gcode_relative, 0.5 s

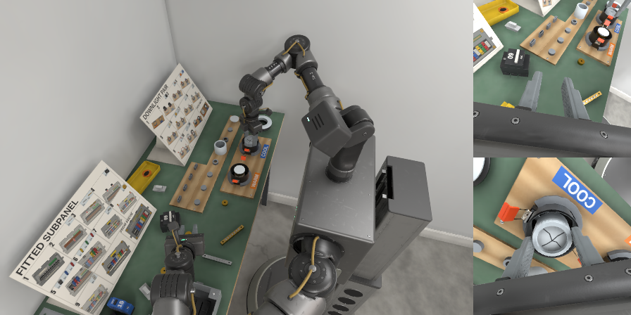R 395 -402 63, 0 0 -100, -77 64 0, 56. L 450 146 160, 30 -78 -54, -93 -36 0, 30. Base. Camera 148 536 1024, 21 -63 -75, -95 -30 -2

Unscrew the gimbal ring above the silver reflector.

T1 G91 G1 X0.0 Y0.0 Z0.0 A0.0 B0.1 C59.8 S46.4
